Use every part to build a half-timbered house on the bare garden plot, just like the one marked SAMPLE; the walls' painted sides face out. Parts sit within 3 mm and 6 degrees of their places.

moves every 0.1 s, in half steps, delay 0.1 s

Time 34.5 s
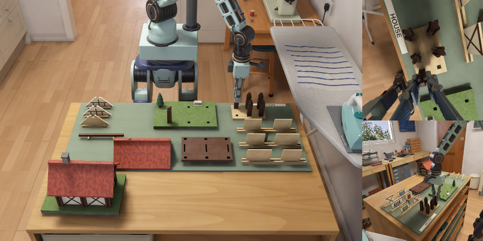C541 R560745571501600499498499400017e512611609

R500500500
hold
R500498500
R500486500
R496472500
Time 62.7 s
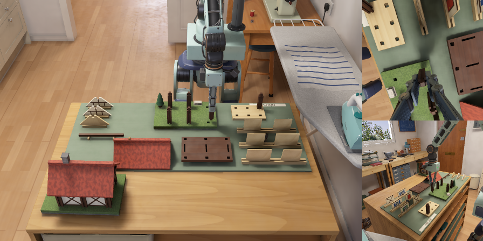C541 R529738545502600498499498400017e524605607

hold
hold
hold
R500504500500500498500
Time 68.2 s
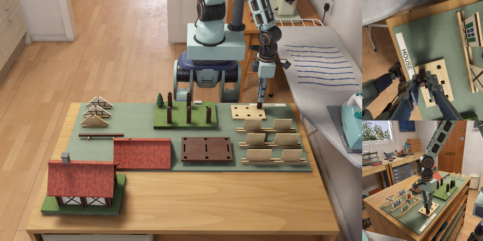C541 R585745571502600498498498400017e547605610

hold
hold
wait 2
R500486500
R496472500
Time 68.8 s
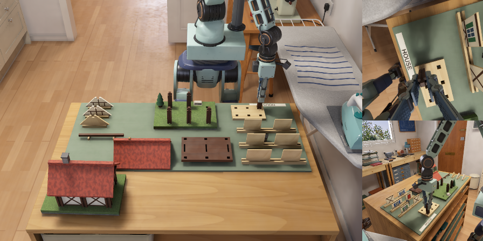C541 R585745571502600498498498400017e547604611

R478466500
R454470500
R422480500
R398490500
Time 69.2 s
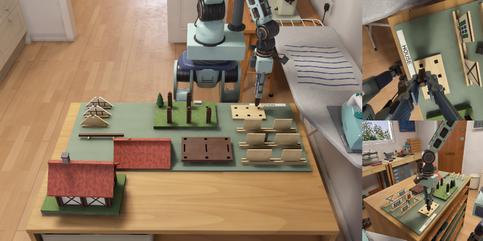C541 R578738571502600498498498400017e541600618

R386496500
R382496500
R382496500500498502500
R384496500
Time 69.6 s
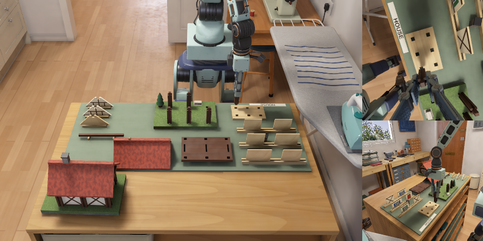C541 R553737570502600498498498400017e532598624

R396498500
R410500500
R438508500
R466514500
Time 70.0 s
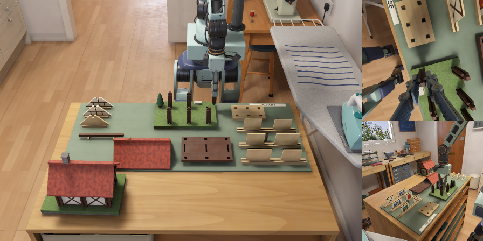C541 R531737570502600498499498400017e527598625

R488510500
hold
R500500500
hold
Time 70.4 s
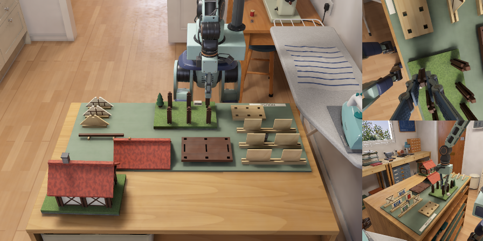C541 R528738570501600498499498400017e526598624

hold
hold
R502504500
R502510500502498502500
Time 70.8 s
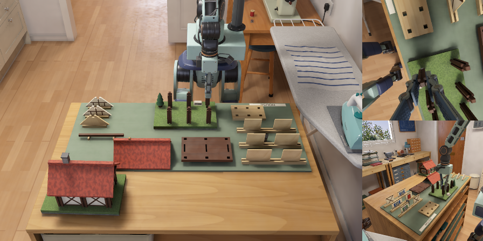C541 R528739570501600498499498400017e526598624

R500512500
R500514498
R500516500
R500516500498500498500
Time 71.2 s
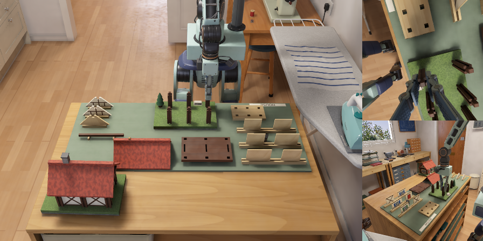C541 R529742570500600499500499400017e526599620

R498510500
hold
R500502500
hold
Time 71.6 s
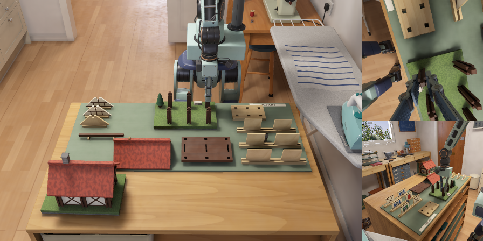C541 R528743570501600498500498400017e525600619

R500502500500500500512
hold
hold
hold
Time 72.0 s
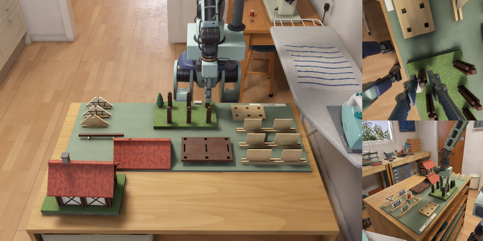C541 R528743570502600498500498400029e525600619

hold
hold
R500484500
R500466500
R500448500
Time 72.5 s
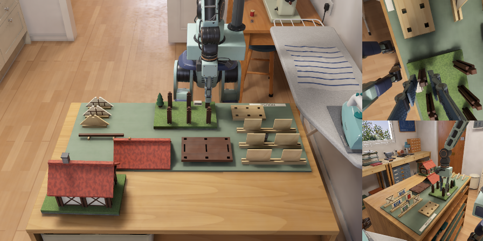C541 R528741570501600498500498400029e526599623

R504438496
R518428484
R536428470
R562460452
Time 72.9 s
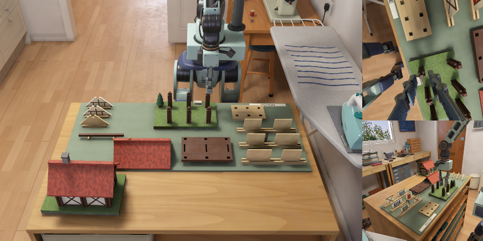C541 R531726568501600498500498400029e530596633

R582496436500502500500
R590516428
R592520428
R592522430
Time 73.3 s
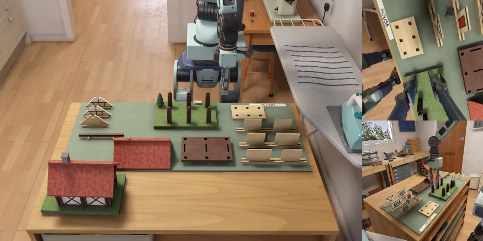C541 R549725554501600498499498400029e531600618

R592522428
R590520428
R592520430
R590520430498502500500
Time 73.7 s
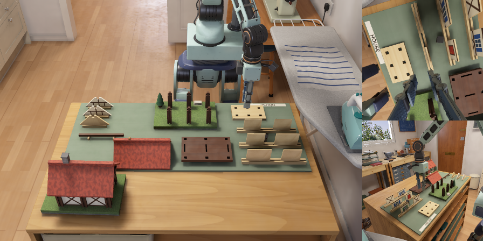C541 R569729539501600499499499400029e538609601

R590520430
R592522428
R588520430498500498500
R578518438
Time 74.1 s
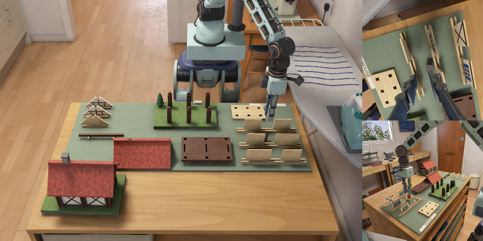C541 R589734524501600499498499400029e549622587

R564518450
R542520466
R522520482
R506512494
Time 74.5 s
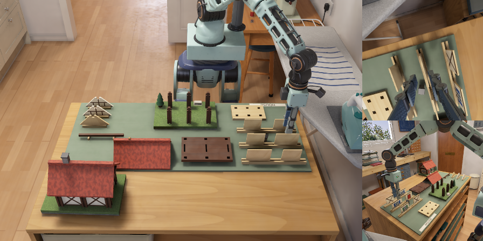C541 R602738515501600499498499400029e556632581

R500504498
hold
hold
R500510500
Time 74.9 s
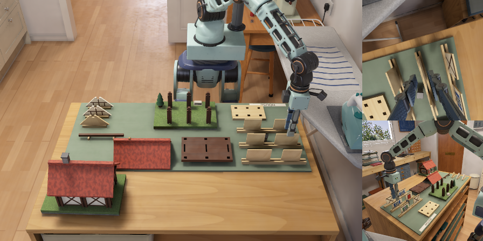C541 R602739514501600498498498400029e556632581

R498522500
R498534500
R500536500
R500530500500500498500
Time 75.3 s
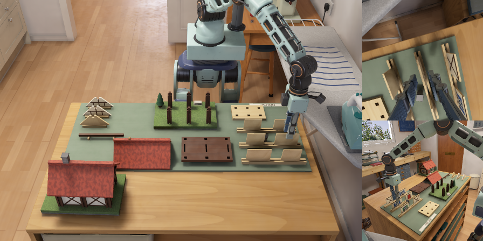C541 R602745514501600498498498400029e556634579

R500522502
hold
hold
R500500500
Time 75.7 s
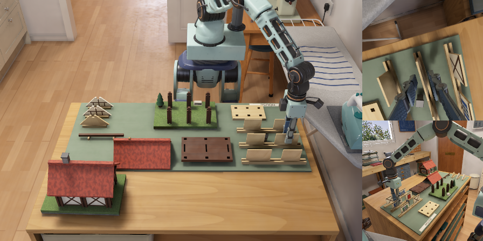C541 R602748514502600498498498400029e556635578

hold
R500500500502500500470
hold
R500500500500500500500
R500500500
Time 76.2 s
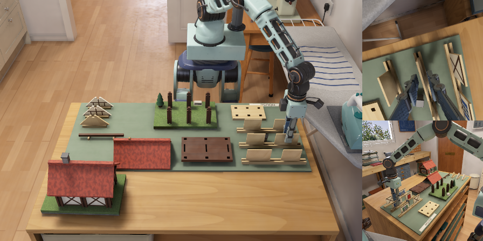C541 R602748514502600499498499400012e556636578

hold
hold
hold
hold
R500486498
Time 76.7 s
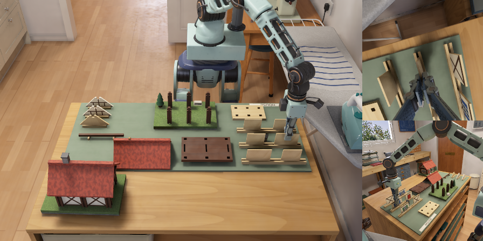C541 R602748515502600499498499400003e556636578

R500470500
R496454502
R486446508500504500500
R460440524500514500500
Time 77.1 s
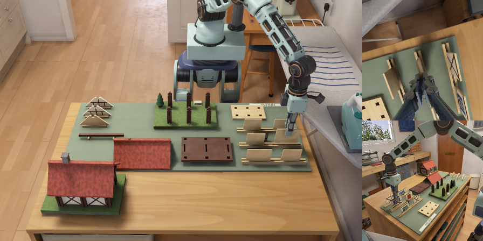C541 R601739515502600498497498400003e554631581

R434438540500528500500
R414450552500548500500
R406466558502564500500
R406478558502568500500
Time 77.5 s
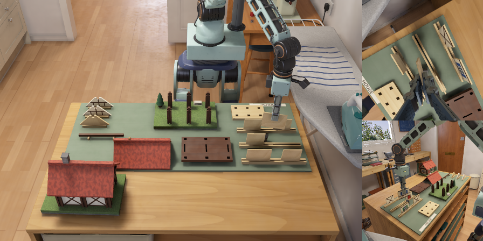C541 R584729525502600497464498407003e545615594

R404482558502570502500
R404482558502570502500
R404484556502570500500
R404484558502570500500
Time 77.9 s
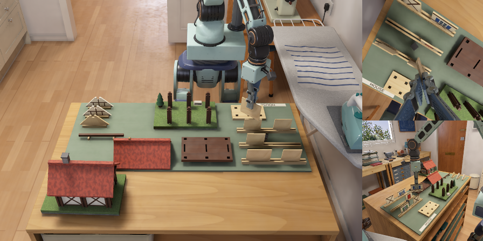C541 R562725537501600496422498438003e540605608

R402484558502570500500
R404482558502568502500
R404484558502566502500
R412486554502550502500
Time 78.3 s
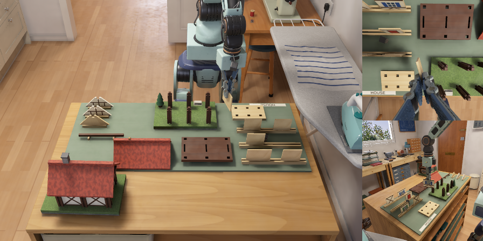C541 R541721550500600496401499486003e535598622

R422490546502532500500
R444500532502516500500
R468510518
R488510508
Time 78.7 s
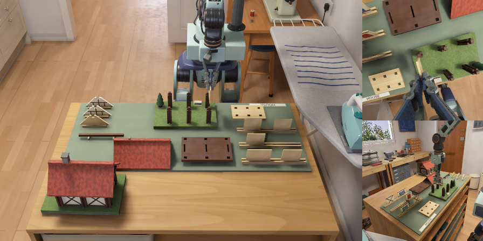C541 R528721557500600497400500502003e532597628

hold
R500500500500500502500
hold
hold
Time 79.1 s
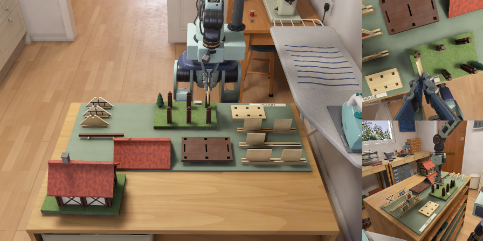C541 R527721558498600497400498502003e533597628

R504500498500500498500
R508500498
R506500498500500498500
hold
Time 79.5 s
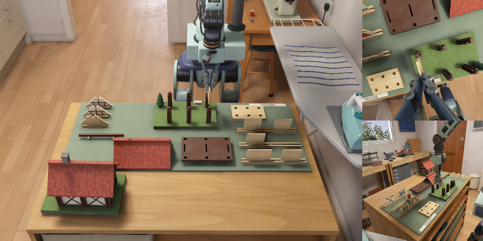C541 R528721557500600497400500501003e533597628

hold
R500504500
R500510500502500500500
R500518500
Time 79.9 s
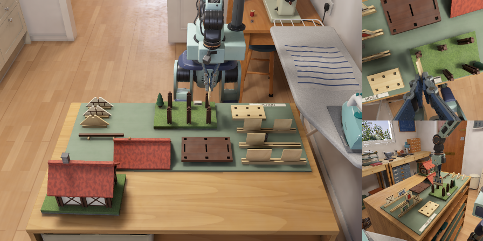C541 R528722557500600498400500502003e532597626

R500522500
R500518500
R500514500
hold
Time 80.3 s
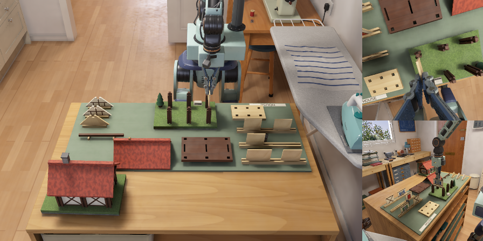C541 R528726557500600498400500502003e532598623

hold
R500500500
hold
R500502500
R500512500
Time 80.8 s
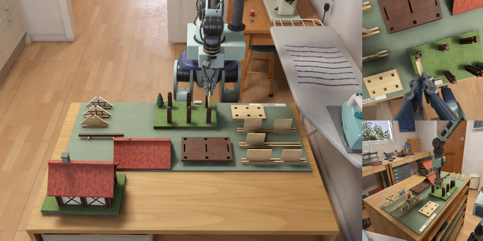C541 R528727557500600498400500502003e532598623

R500524500498500500500
R500540500
R500552500
R500554500
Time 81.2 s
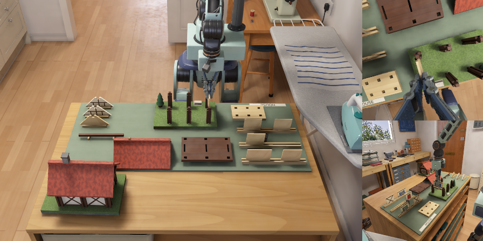C541 R528734557500600498400500502003e532600617

R500548500
R500536502
R500522502
hold
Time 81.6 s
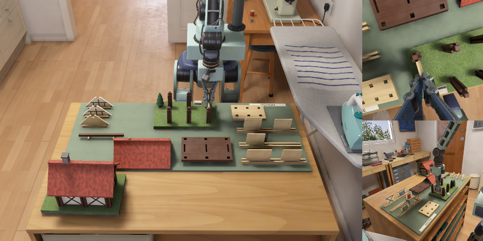C541 R528743557500600498400500502003e532603611

R500502500
hold
hold
R500500500500500500514
hold
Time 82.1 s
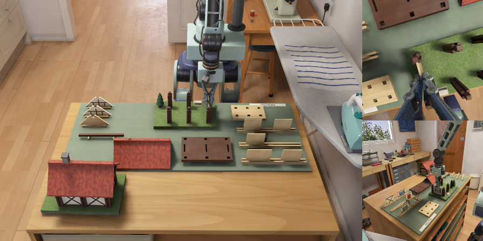C541 R528744557500600497400500502003e532603611

hold
hold
hold
hold
R500484500
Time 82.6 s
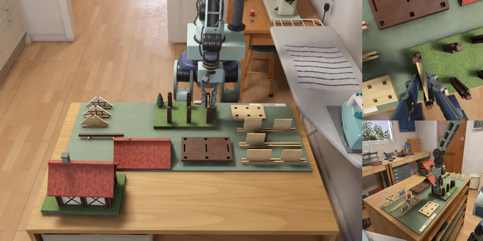C541 R528744557500600497400500502020e532603611

R500464500
R502442498
R506428494500502500500
R524422478500510500500
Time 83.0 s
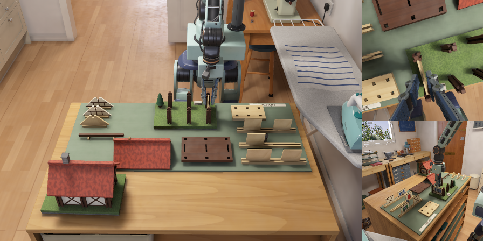C541 R529734557500600497400500502020e532599620

R546428458500520500500
R568464438502536500500
R582500424502552500500
R588520418500560500500
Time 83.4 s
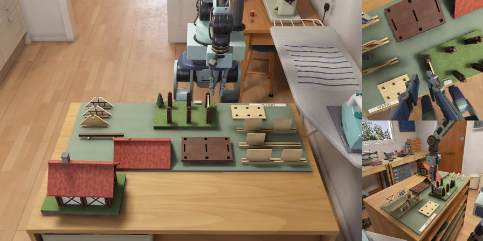C541 R540722547499600498403500522020e537601616

R588522420500564500500e556540428
R588522420500566500500e562546430
R590524420498566500500
R588522422498564500500
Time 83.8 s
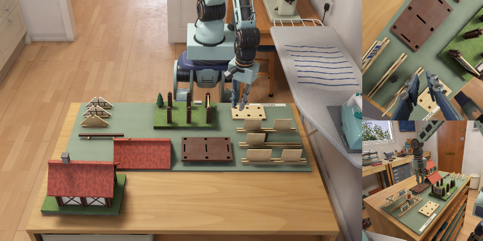C541 R560727530498600500424499565020e550611601

R586520422498564500500
R586522420498566500500
R588522420498566498500
R588522420498560498500
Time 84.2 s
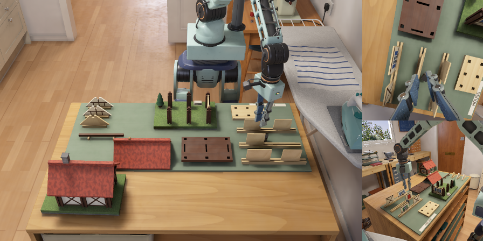C541 R580732513498600501464498593020e564627588

R584522422498554500500
R578520428498542500500
R564518438496524498500
R542520460496512498500
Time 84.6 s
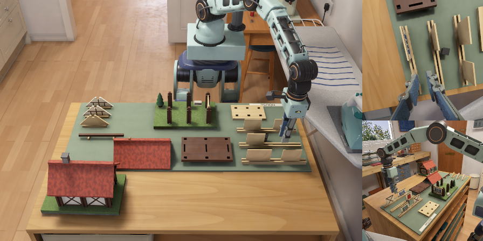C541 R598736497498600502499498600020e572651576

R520520478498504498500
R508512490
hold
hold
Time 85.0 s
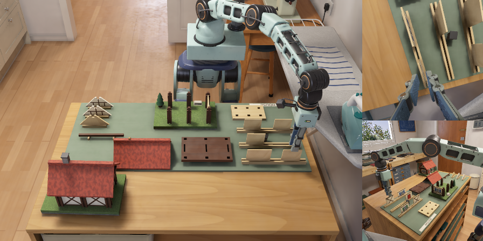C541 R602739493499600501502499600020e573657574

hold
hold
R498510500
R498522500
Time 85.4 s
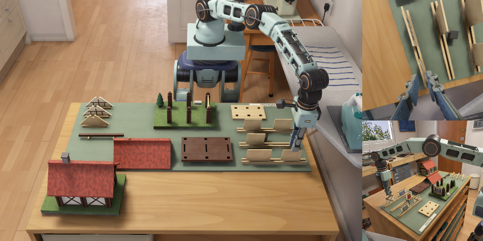C541 R602739493499600501502499600020e573657574

R500534500
R500538500
R500530500
R500520500
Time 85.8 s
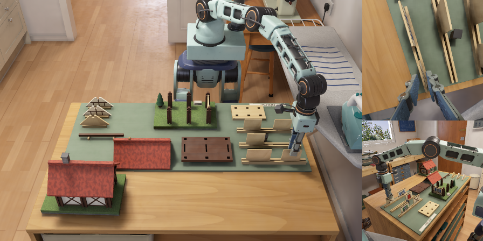C541 R602747493499600501502499600020e573660573

hold
hold
hold
R500500500
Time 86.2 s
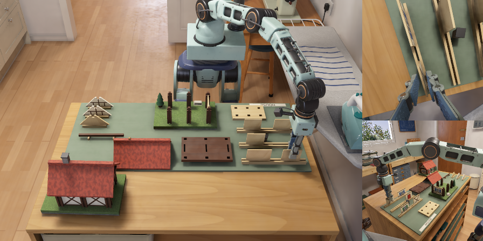C541 R602748493499600501502499600020e573660573

R500500500500500500480
hold
hold
hold
hold
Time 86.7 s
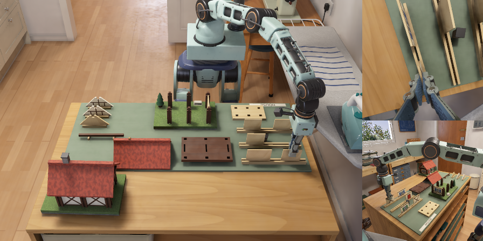C541 R602748493499600501502499600003e573660573

hold
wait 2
R500486500
R498470500
R494452504500498500500
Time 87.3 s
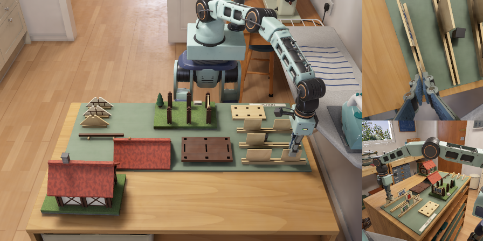C541 R602745493499600501502499600003e573659574

R484442510500494500500
R460438526500478500500
R438442540500456500500
R432456544502440500500
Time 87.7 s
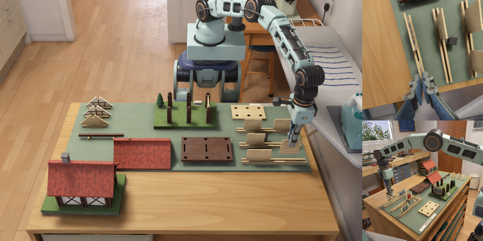C541 R596734497499600500490500599003e569641580

R436474542502432502500
R444488538502428502500
R444490536502426500500
R444490534502428500500
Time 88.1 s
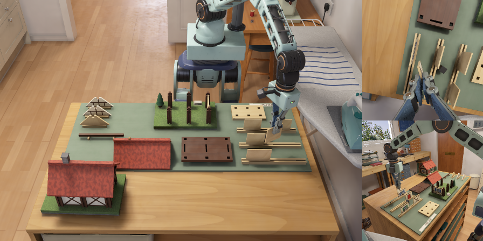C541 R582729505499600499442500581003e560627586

R444492534502428500500
R448492536502428500500
R446490536502428500500
R444490536500426500500
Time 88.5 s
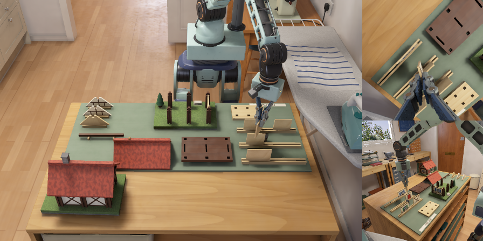C541 R570727513499600499408500539003e550618591

R444492536500426500500
R446492536502428500500
R446492534502428500500
R446492534502426500500
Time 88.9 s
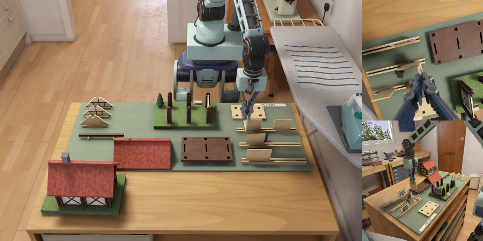C541 R558725521500600498401500485003e540612597

R446490534500426500500
R446490536500428500500
R446492536502428502500
R446492536502428502500
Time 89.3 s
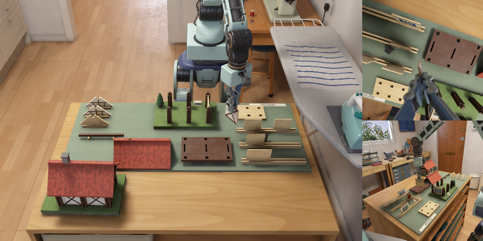C541 R545723528500600498424499435003e532607604

R444492534502428500500
R442490538500428500500
R438492540500428500500
R430490546502438500500
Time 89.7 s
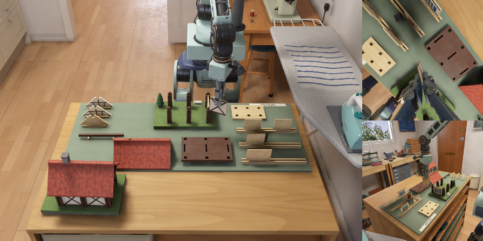C541 R533721536501600498469498405003e525603612

R428492546502454500500
R446502536500474500500
R468510522500488500500
R486510508
